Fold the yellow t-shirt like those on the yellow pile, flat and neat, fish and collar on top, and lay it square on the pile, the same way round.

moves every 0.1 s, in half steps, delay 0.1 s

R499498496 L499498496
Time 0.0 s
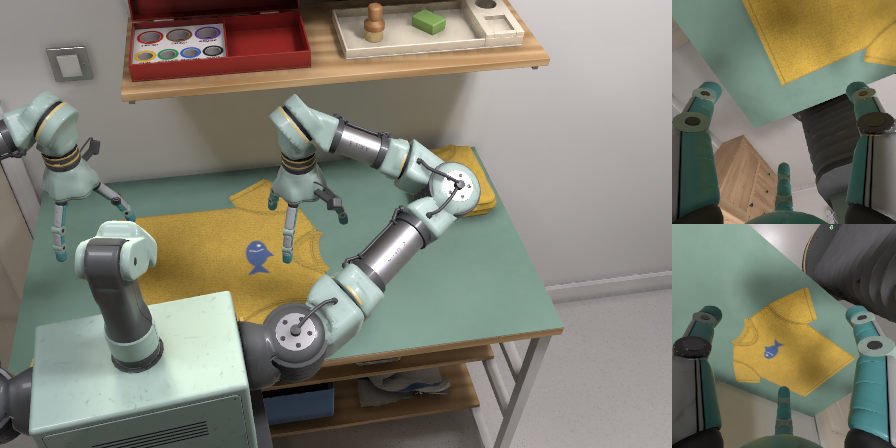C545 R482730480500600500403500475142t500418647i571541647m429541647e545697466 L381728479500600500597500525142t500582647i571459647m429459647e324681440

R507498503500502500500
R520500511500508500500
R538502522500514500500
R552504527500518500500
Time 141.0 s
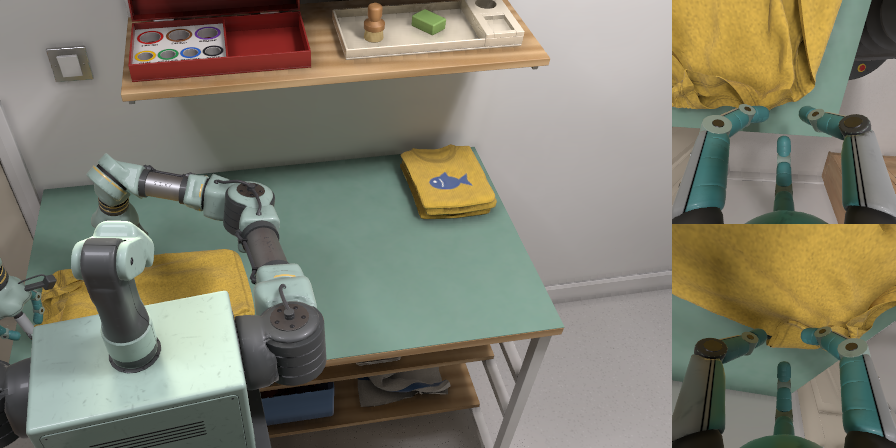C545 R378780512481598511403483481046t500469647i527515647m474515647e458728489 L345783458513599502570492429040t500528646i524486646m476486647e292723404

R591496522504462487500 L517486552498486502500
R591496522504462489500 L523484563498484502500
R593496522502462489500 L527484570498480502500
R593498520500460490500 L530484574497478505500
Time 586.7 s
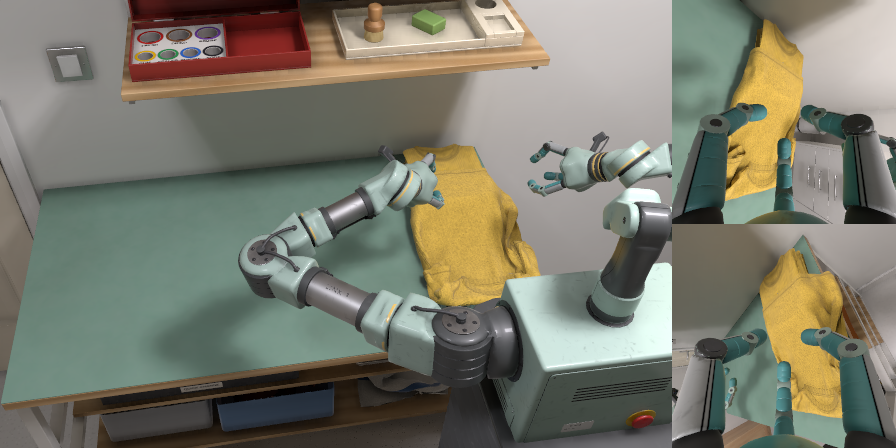C545 R613748543449560561531579447045t500469647i526516647m474515646e706689488 L548748534537559572528419551046t500530646i527485647m473485646e469730454

hold
hold
hold
hold
hold
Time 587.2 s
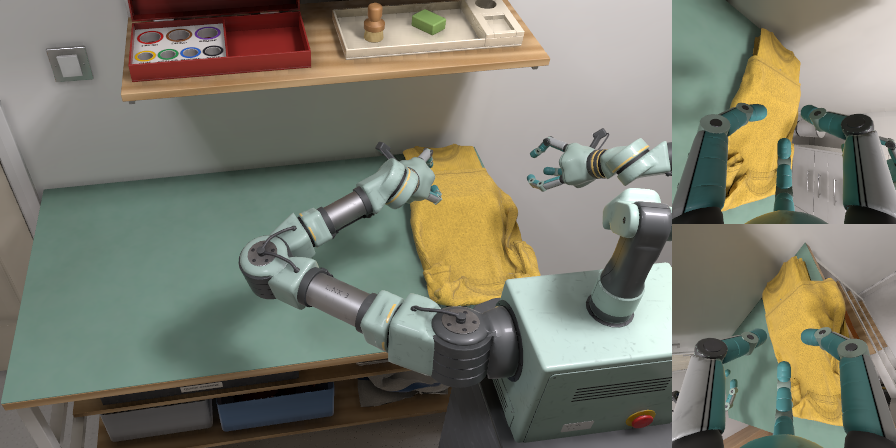C545 R613747545450559563529580448045t500469647i526516647m474515646e706690489 L547747536537557574528418549046t500530646i527485647m473485646e469731455

hold
R500498500 L500498500
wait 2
L502498498
L502498498
hold
R502498498t500496500i503502500m496502500 Lt500505501i504498500m496498501
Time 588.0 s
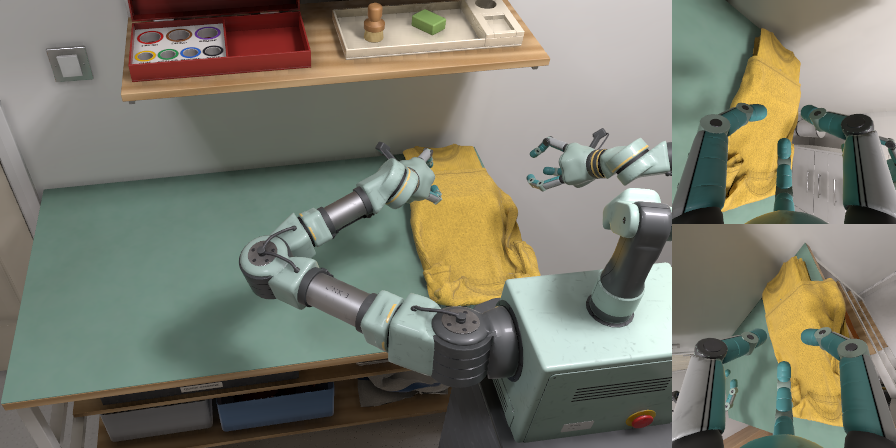C545 R613747546450559563529580448045t500469647i526516647m474515646e706690489 L547748536537557574528418549046t500530646i527485647m473485646e469731455

R500500502t500488500i511506500m489506500 L499500504t500513501i511493500m489493501
R501504508t500480500i518510500m482510500 L496502509t500521500i518489500m482490500
R501506516502500500500t500478500i521511500m479512500 L493506516t500522500i519488500m481489500
R502508520 L491508520t500515499
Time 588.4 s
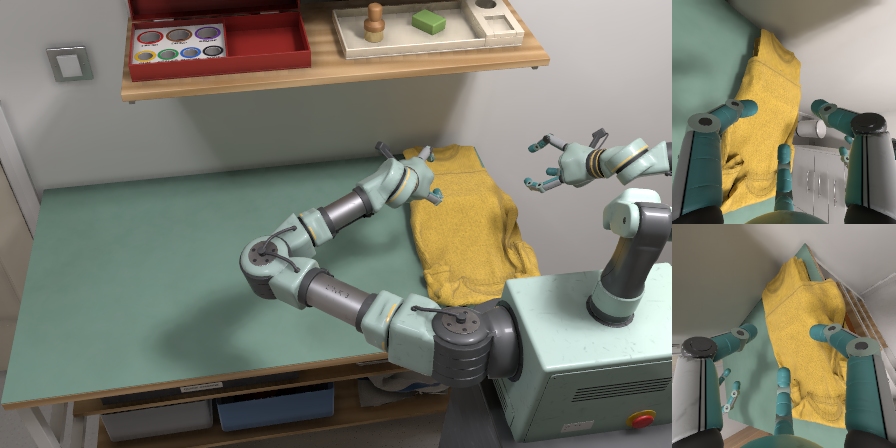C545 R613748547450559563529580448075t500453647i539523647m461522647e706690489 L546748537537557574528418550077t500547647i540477647m460477647e469732455

R502510522 L492510524
R503510526i503502499 L490512526
R503512528 L489514528500502500500
R504512532 L488514533
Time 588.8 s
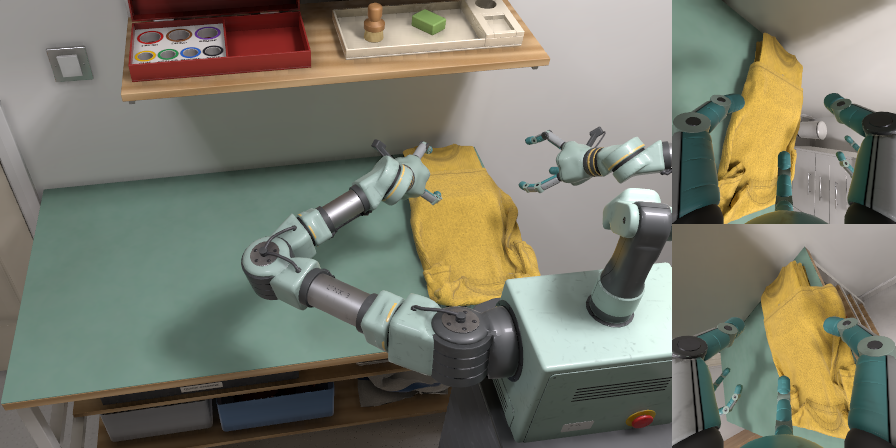C545 R613750551450559563529581449100t500443647i550529647m450529647e705692491 L545750542537557574528418550099t500558646i549471647m451472647e470733456

R502516534502498500500 L486514535m499499500
R502516536 L484514537502502500500
R502518536 L485516539
R503516538 L485518539
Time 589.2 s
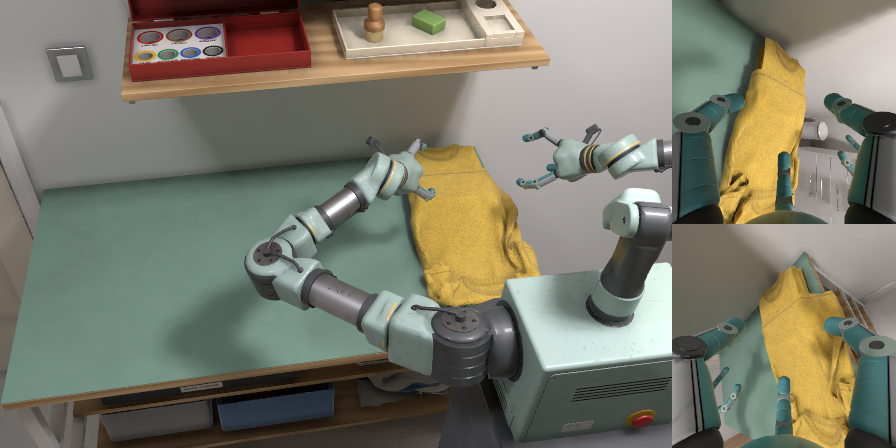C545 R613753558449558563530581449100t500443647i550529647m450529647e704694493 L542753548538557573528418549100t500558646i550471647m450471647e471735457

R503518538 L485518539
R505518540 L483518540
R505518538502500500500 L483516540502502500500e513506516
R503518538 L483516540e513506516
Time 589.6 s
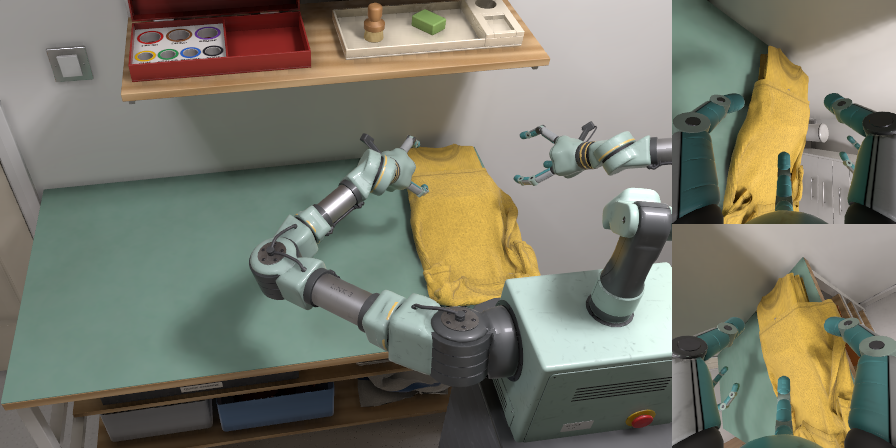C545 R614757565449558563530581449100t500443647i551529647m450529647e702696495 L539757556538556573528417549100t500558646i550471647m450471647e473737459

R503516538 L485516539e516504520
R503514538 L487516539
R504514536 L486516537
R502514534 L486514535500502500500
